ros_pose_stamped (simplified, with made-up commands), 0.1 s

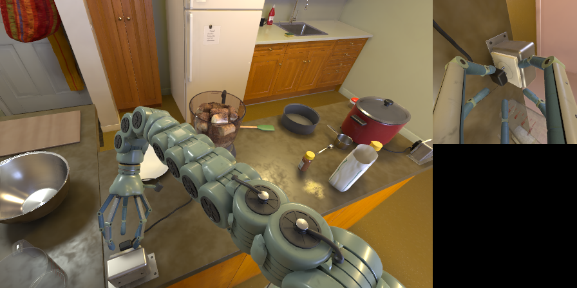R 503 -205 91, -1 67 -75, 74 51 44, 72, tips 0 -41 191, 50 -16 193, 27 37 192, -23 32 191, -38 -12 192. Camera 271 28 755, -2 -71 -70, -99 -7 10
pose: {position: {x: 0.5026, y: -0.2053, z: 0.0911}, orientation: {x: -0.377, y: -0.855, z: -0.323, w: 0.149}}
gripper: {position: 0.0715}
thumb: {thumb_x: 0.0000, thumb_y: -0.0406, thumb_z: 0.1912}
index: {index_x: 0.0496, index_y: -0.0161, index_z: 0.1932}
middle: {middle_x: 0.0268, middle_y: 0.0369, middle_z: 0.1922}
ring: {ring_x: -0.0233, ring_y: 0.0321, ring_z: 0.1914}
little: {little_x: -0.0380, little_y: -0.0123, little_z: 0.1916}

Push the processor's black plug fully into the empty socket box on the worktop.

pose: {position: {x: 0.5106, y: -0.2103, z: 0.0902}, orientation: {x: -0.471, y: -0.811, z: -0.305, w: 0.162}}
gripper: {position: 0.0834}
thumb: {thumb_x: 0.0000, thumb_y: -0.0483, thumb_z: 0.1911}
index: {index_x: 0.0619, index_y: -0.0199, index_z: 0.1907}
middle: {middle_x: 0.0288, middle_y: 0.0393, middle_z: 0.1912}
ring: {ring_x: -0.0284, ring_y: 0.0387, ring_z: 0.1913}
little: {little_x: -0.0462, little_y: -0.0151, little_z: 0.1915}
